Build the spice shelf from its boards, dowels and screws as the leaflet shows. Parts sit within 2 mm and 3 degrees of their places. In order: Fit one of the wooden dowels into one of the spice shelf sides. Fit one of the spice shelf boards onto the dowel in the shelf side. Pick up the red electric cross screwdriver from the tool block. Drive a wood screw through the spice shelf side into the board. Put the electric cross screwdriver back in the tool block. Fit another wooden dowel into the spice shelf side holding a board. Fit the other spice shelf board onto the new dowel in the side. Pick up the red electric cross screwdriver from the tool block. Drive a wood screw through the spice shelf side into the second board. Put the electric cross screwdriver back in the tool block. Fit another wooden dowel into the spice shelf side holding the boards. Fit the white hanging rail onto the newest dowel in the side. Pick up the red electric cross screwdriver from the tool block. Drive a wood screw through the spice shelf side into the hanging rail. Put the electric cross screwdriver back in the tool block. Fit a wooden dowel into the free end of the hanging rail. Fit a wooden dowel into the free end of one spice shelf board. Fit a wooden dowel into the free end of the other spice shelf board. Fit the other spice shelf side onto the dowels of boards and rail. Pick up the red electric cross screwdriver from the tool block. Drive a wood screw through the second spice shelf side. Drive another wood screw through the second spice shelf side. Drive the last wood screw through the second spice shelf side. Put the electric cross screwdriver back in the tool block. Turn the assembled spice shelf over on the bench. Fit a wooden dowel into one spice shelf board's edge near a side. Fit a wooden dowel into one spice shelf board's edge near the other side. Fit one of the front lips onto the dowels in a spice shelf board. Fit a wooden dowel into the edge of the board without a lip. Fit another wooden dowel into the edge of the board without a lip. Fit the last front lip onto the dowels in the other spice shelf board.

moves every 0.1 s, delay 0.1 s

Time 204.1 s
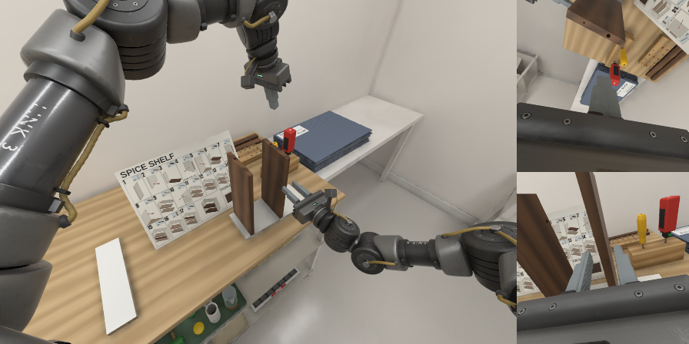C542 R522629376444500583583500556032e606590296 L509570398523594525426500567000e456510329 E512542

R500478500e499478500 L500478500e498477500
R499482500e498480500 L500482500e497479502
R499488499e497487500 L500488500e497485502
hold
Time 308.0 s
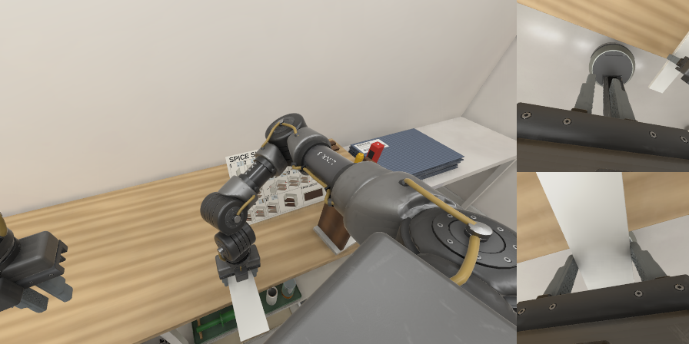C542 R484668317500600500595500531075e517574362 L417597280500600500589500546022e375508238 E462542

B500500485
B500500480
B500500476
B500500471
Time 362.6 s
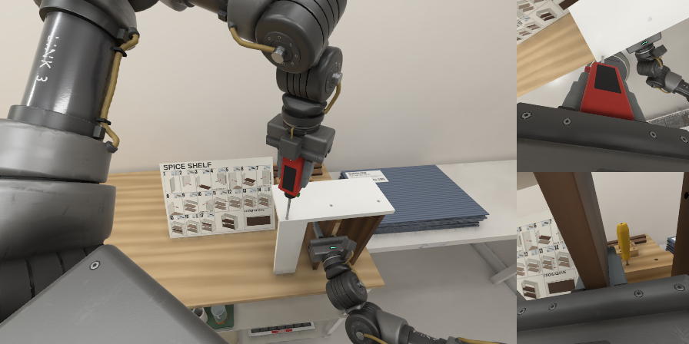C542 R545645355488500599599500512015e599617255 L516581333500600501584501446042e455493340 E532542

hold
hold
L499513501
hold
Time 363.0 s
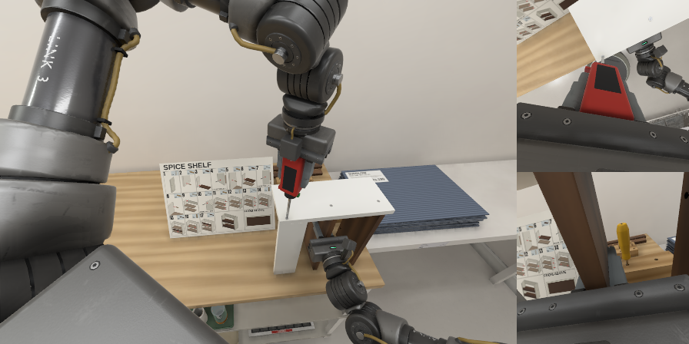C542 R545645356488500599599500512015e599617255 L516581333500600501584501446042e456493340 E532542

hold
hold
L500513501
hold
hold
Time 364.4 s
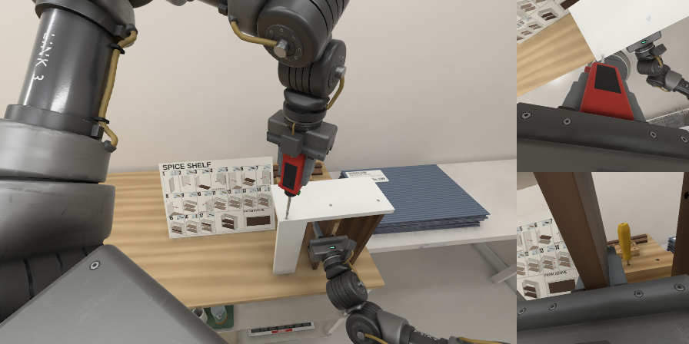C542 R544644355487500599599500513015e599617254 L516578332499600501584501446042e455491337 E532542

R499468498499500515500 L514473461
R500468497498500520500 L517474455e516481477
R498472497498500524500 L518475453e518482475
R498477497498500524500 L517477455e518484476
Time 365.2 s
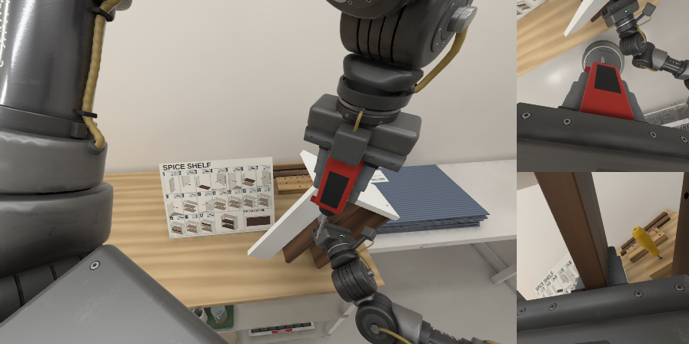C542 R543629354486502599581557511015e605615252 L527560305499600502584502446042e465479321 E532542

R494503494497500523500e494510493
R494503494497500524500e494511492
R493502492496500524500e494512491
R493501491497500525500e493512491
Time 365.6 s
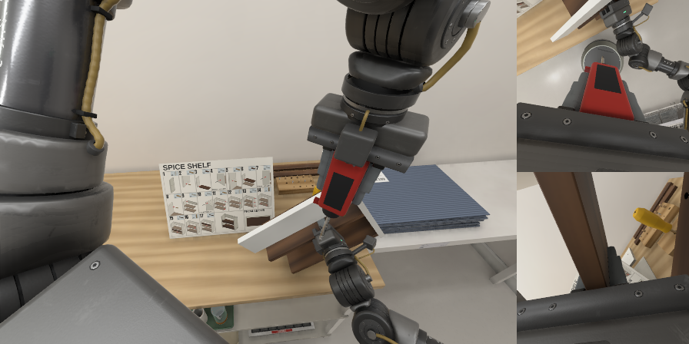C542 R541631352486501599555583507015e603620248 L527560304499600502584502447042e466479321 E532542

R493502491497500525500e493512490
R493503492497500525500e492512490
R493502492496500525500e492511490
R493502491496500525500e492511490
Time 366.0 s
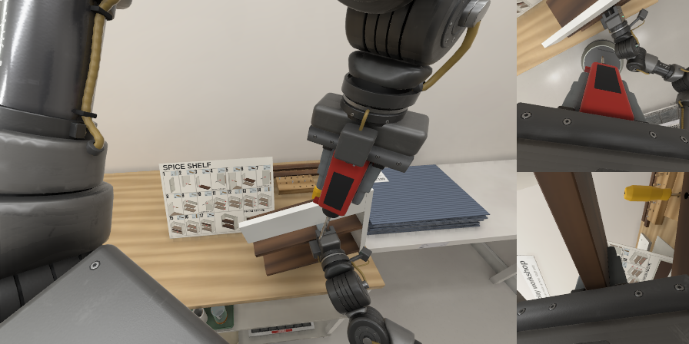C542 R539632349485501599520598502015e600625244 L527560305499600502584502447042e466479321 E532542

R493502491497501525500e491511490
R492502491497500525500
R493502492497500525500
R493502491496500526500
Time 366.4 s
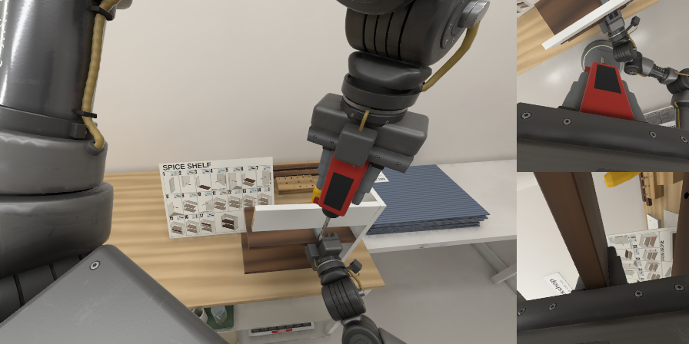C542 R536635346485501599478597496015e595631238 L527560305499600502584502447042e466479321 E532542

R493503492496500526500
R493502492496500526500
R494503492496501525500
R494503492497501525500e491509491
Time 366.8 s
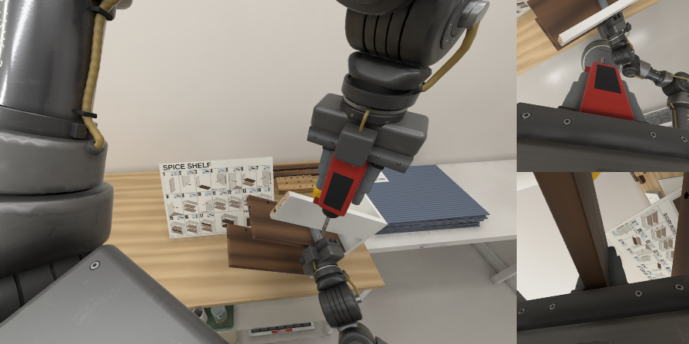C542 R534637344485501599447584491015e592634234 L527560305499600502584502446042e466479321 E532542

R495503493497500526500
R495505494497500526500
R496508495496500525500
R496513495496500524500
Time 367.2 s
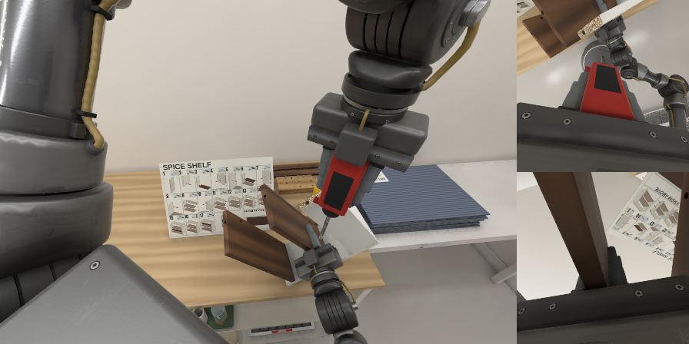C542 R532639341485501599420558487015e589637230 L527560305499600502584502446042e466479321 E532542

R497520495496500524500
R497527495497500525500
R497531496496501523500
R498531497496501521500e484506493
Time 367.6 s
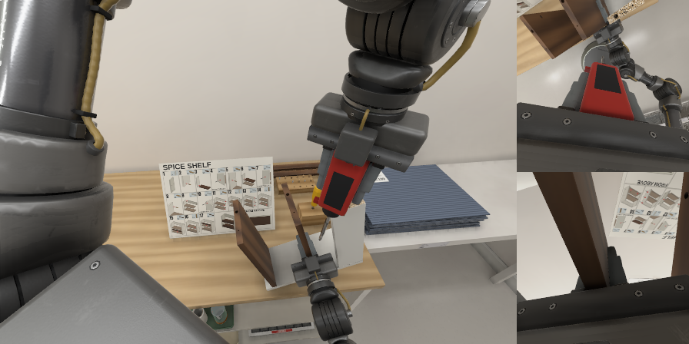C542 R530648340484500599405526485015e583641225 L527560305499600502584502447042e466479321 E532542

R499526498497500515500
R499522498498500511500
R500516498498500506500
R499510498
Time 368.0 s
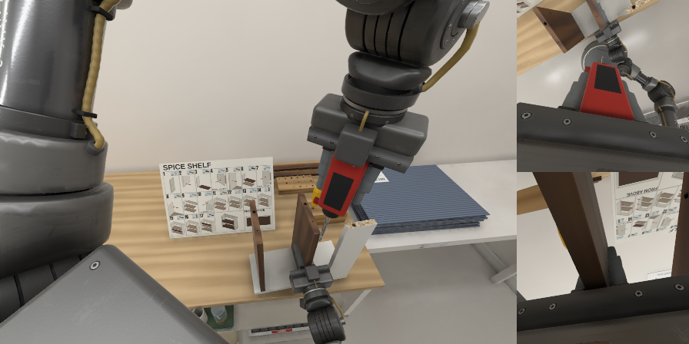C542 R530660340484499599401502484015e577644223 L527560305499600502584502447042e466479321 E532542

R500503499
R499501499
hold
hold
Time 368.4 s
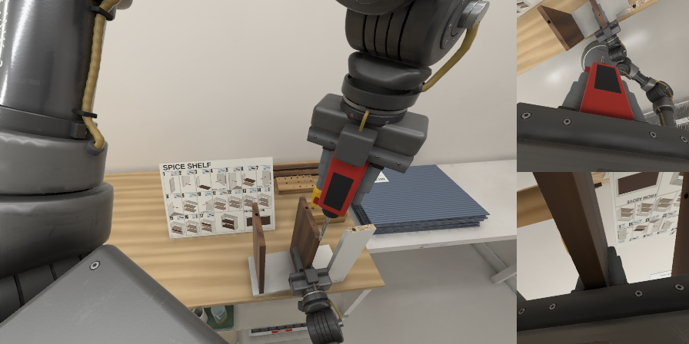C542 R530664340484500599401500484015e576644223 L527560305499600502584502447042e466479321 E532542

hold
hold
hold
hold
R500500499
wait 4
R500501500
R500503500499500500517
hold
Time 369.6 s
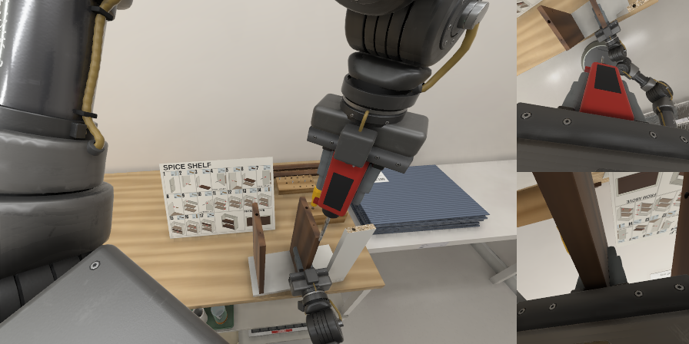C542 R530664340484500599401500484015e576644223 L527560305499600502584502447042e466479321 E532542

hold
hold
R500501499
R500500494
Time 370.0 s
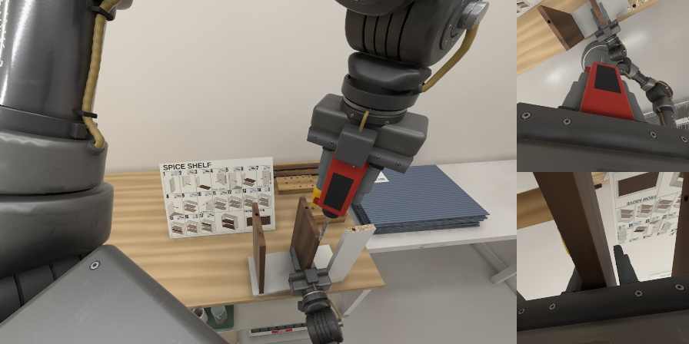C542 R530665340484501599401500484032e576644223 L527560305499600502584502446042e466479321 E532542

R501499488
R503499477
R506500467
R507500459
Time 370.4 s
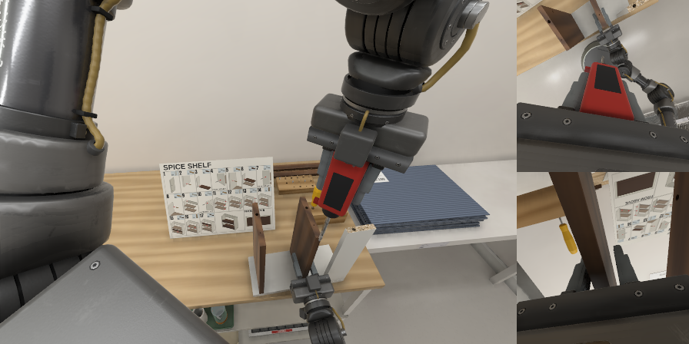C542 R531664331484501599401500484032e579645216 L527560305499600502584502447042e466479321 E532542

R507500457e515501467
R505500466e512500474
R503500477e507500483
R501500489e502500491
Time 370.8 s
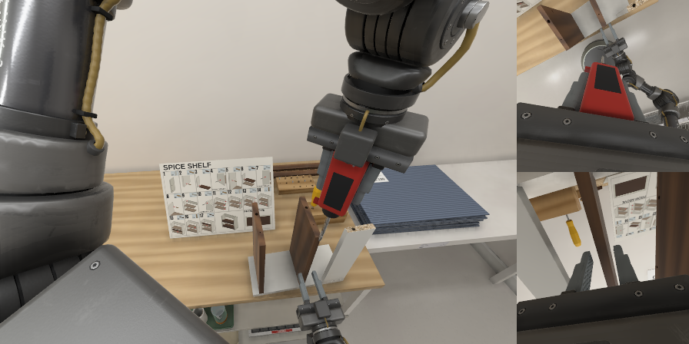C542 R533664318484501599401500484032e584645205 L527560305499600502584502446042e466479322 E532542

Re500500497
L500499500
hold
hold
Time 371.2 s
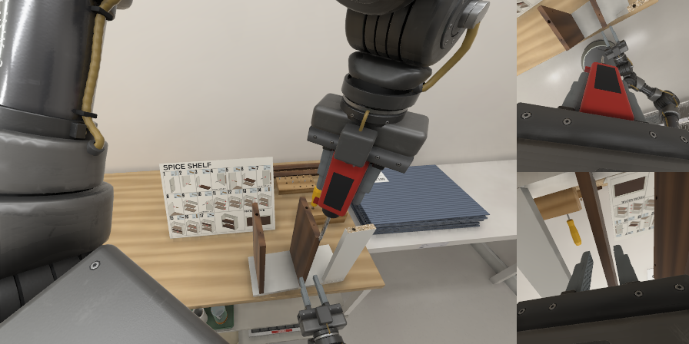C542 R534665317484501599401500484032e584645204 L527560305499600502584502447042e466479321 E532542

B500500496
B501500485
B503500468
B504500454
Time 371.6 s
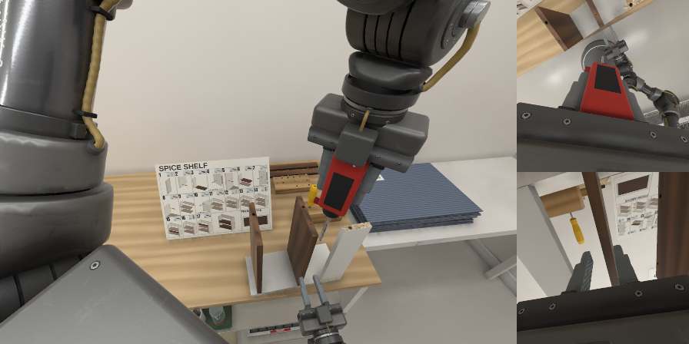C542 R534665317484501599401500484032e585645205 L527560305499600502584501447042e465479321 E533542

R503500499 L504499499500501501500 B505500444
B505500437
R501499499500501500500 B505500434
B505500433
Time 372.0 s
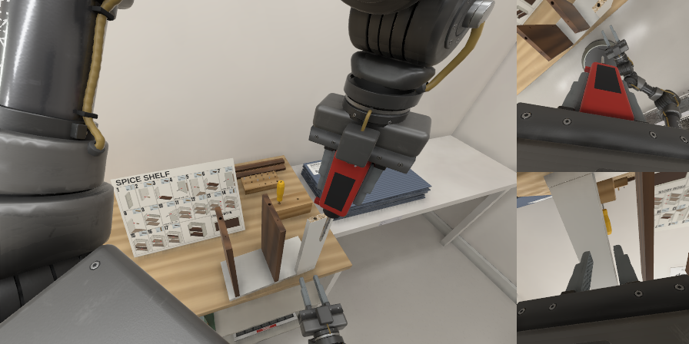C542 R534665316484501599401500484032e584645205 L527560304498600502584502446042e463479320 E532542

B505500438
B503500448
B502500460
B501500475
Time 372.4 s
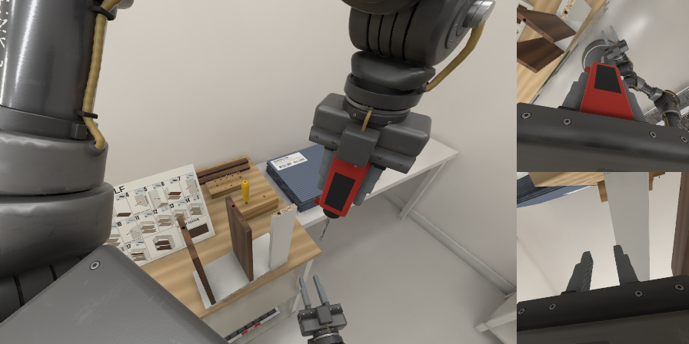C542 R534664317485501599401500485032e584645205 L527560304498600502584502446042e465479320 E532542

L498499500
R498500500 L497499500500499499500
hold
hold
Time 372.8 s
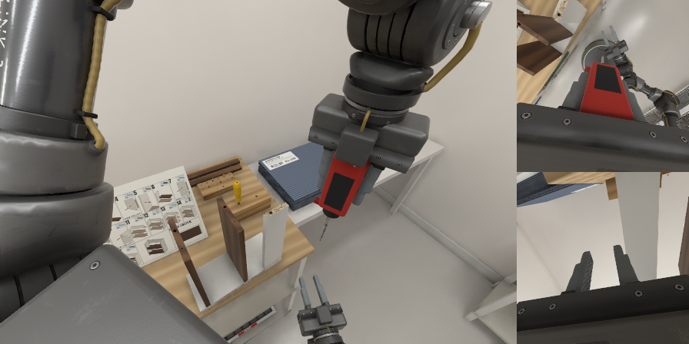C542 R534664317485501599401500485032e584645204 L527560304499600502584502446042e466479321 E532542

R500500500
hold
hold
hold
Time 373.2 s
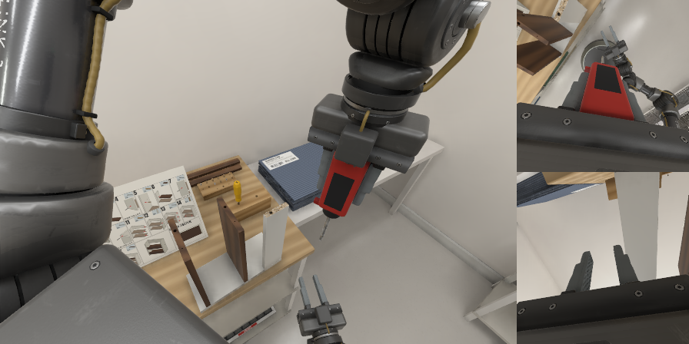C542 R533665317485501599401500485032e583645204 L527560304499600502584502446042e466479321 E532542

R499500500500499500500
hold
hold
L498500509500501500500
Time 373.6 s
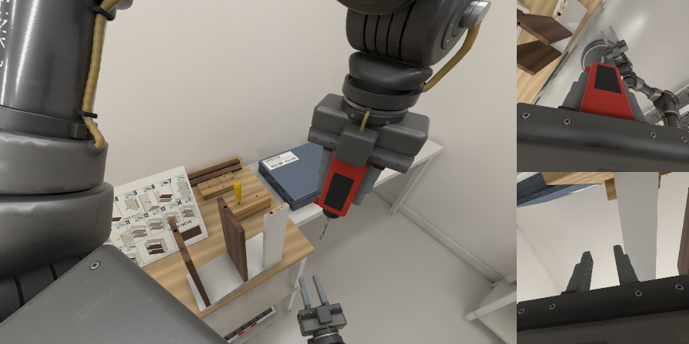C542 R534665317484501599401500484032e584645204 L527560304499600502584502446042e466479321 E532542

L494501520500502500500
L489504535500503500500
L486508548500504500500
L483513558500504500500
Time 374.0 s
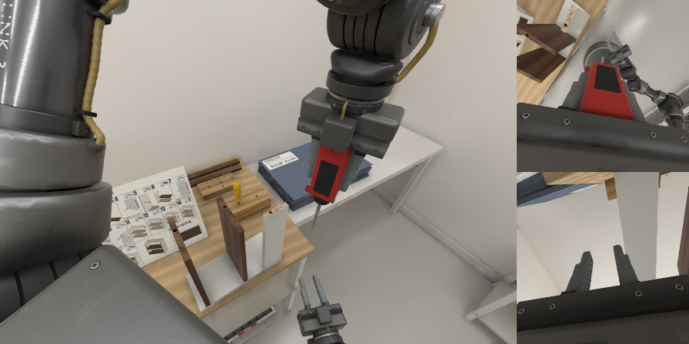C542 R534665317484501599401500484032e584645204 L524561315499600502583502444042e463481325 E532542

L483517561500505500500
L483521561500506500500e484515520
L483523560501506500500e486516519
L483524557501505500500e490517518
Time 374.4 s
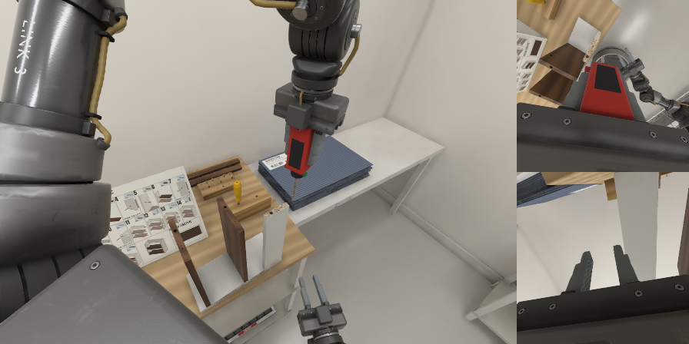C542 R534665317484501599401500484032e584645204 L518569339499600500578501438042e456487333 E532542

L484525556501505500500e492519518
L484529555500505500500e495521518
L485532556501505500500e496527522
L485535556501506500500e498533525
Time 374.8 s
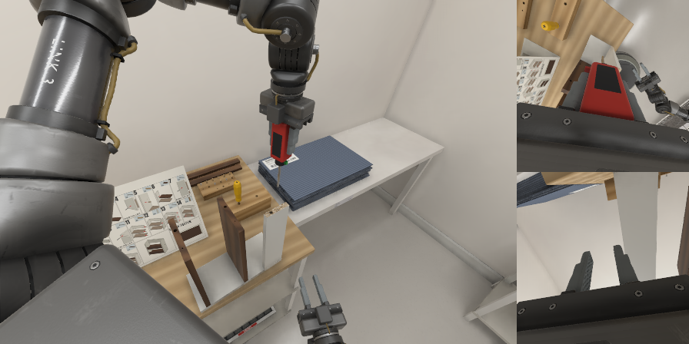C542 R534664317484501599401500484032e584645204 L511580361499600500574501432042e453494341 E532542

L485537554501506500500
L486539550500505499500e501536522
L487540546501505499500e503536520
L488544543501505500500e505542520
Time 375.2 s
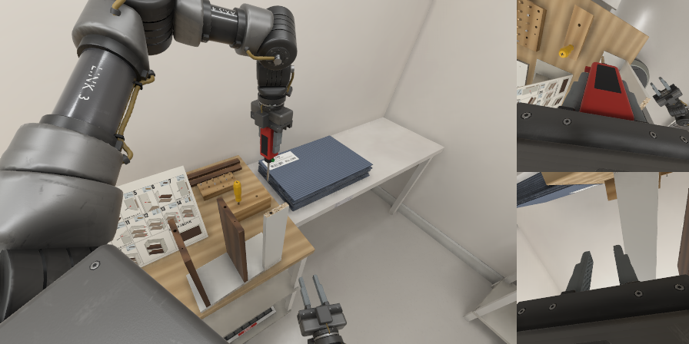C542 R534665317484501599401500484032e584645204 L505596383500600500568500427042e453508350 E532542

L489548542501506500500e508544518
L490553538500506500500e509547516
L492556534501506499500e511548514
L493556527501505499500e511548511
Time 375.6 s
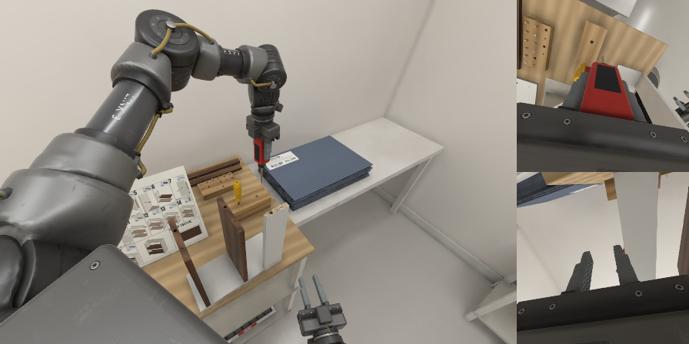C542 R534665317484501599401500484032e584645204 L500617399500600500562500422042e456526357 E532542

L495552520501504500500e510547508
L498540512501503500500e508538505
L500528507501503500500e507525502
L501513503
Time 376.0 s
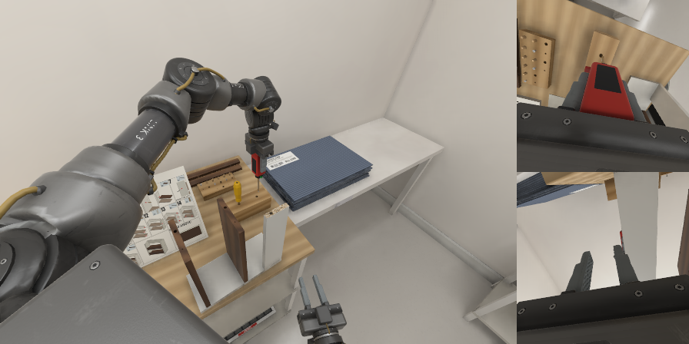C542 R534665317484501599401500484032e584645203 L498638407500600501557501418042e461547361 E532542

L501503500
hold
hold
hold
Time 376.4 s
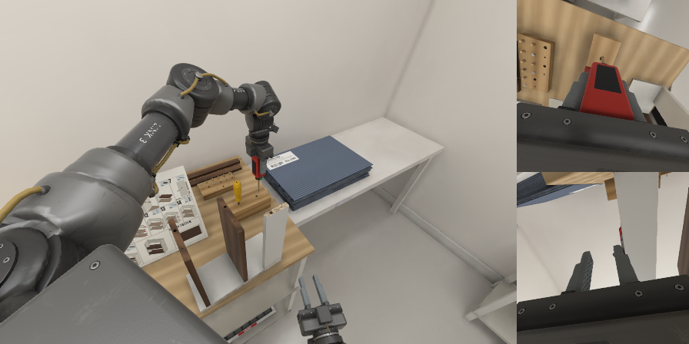C542 R534665317484501599401500484032e584645204 L498639407500600501557501418042e461547361 E532542

L499500499
L497501498
L495503497
L494505497499500499500
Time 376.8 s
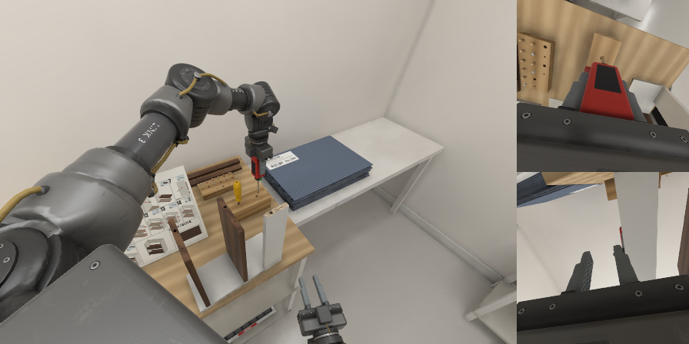C542 R534665317484501599401500484032e584645204 L497640407500600501557501418042e459547361 E532542

L496508498
L498511499
L500517500
L500521500
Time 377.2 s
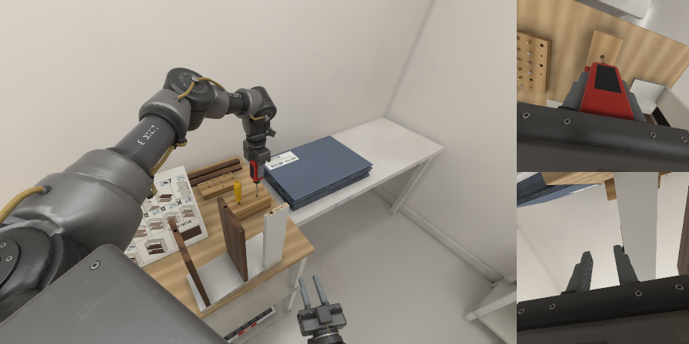C542 R534665317484501599401500484032e584645204 L496644406501600500557500418042e459550362 E532542

L501499500
L500500499
hold
hold
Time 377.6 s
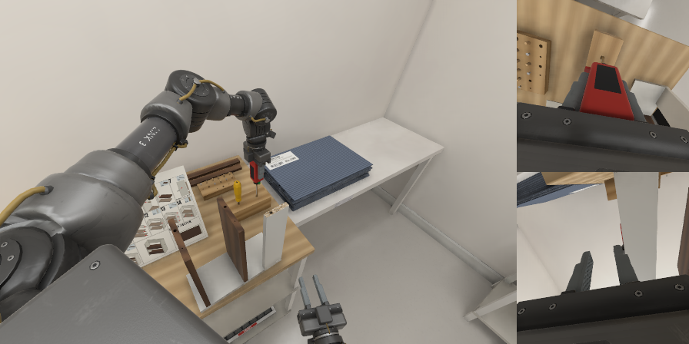C542 R534665317484501599401500484032e584645204 L496644406500600500557500418042e459551362 E532542

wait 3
L500499499
L500500499
L499500499500500501500
L499502499
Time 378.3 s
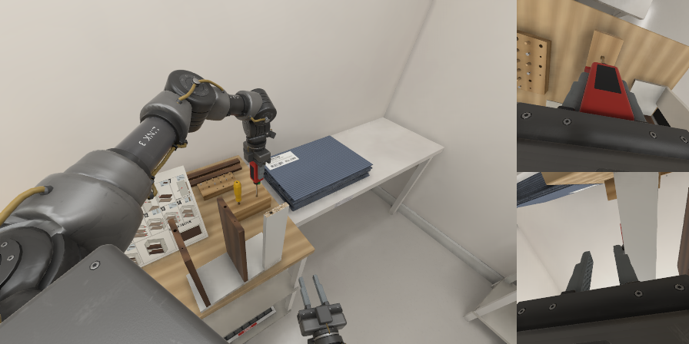C542 R534665317484501599401500484032e584645204 L496644406501600500557500418042e459551362 E532542

L499504499
L500505500
L500504500
L500503500
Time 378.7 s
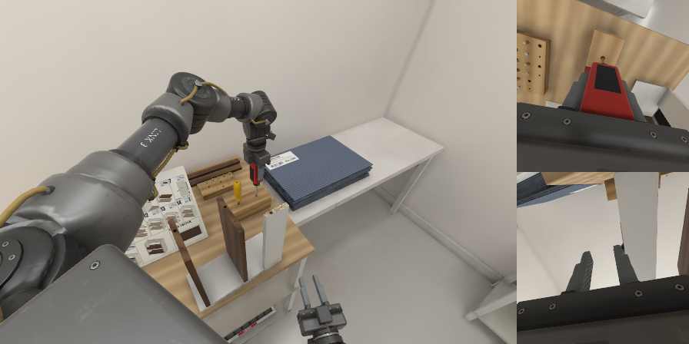C542 R534665317484501599401500484032e584645203 L495647406500600500557500418042e460552361 E532542

L500503499
L501504499
L501505499
L500504500
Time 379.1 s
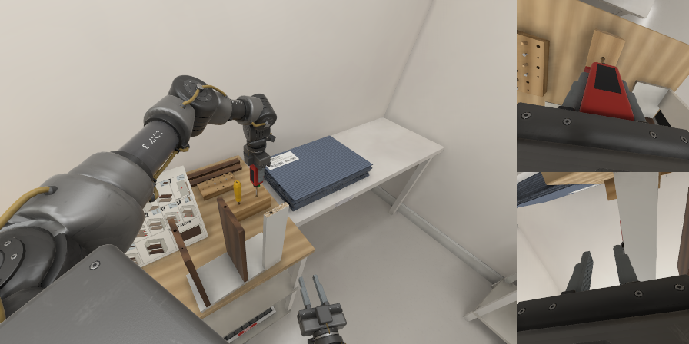C542 R534665317484501599401500484032e584645204 L496649406500600500557500418042e460554361 E532542

L500502500
L500501499
L500499499
hold
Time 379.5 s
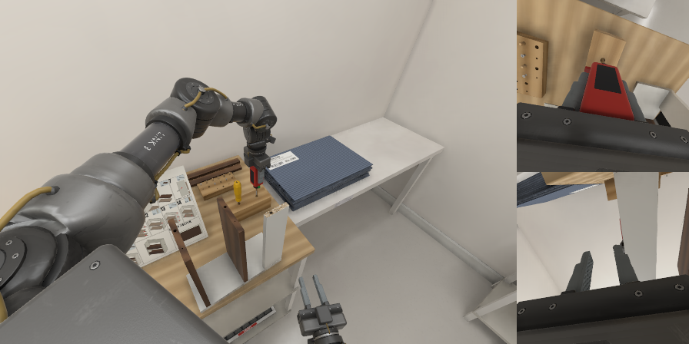C542 R534665317484501599401500484032e584645204 L496650406500600500557500418042e461554361 E532542

hold
hold
L500502499
L500505499
L500509499
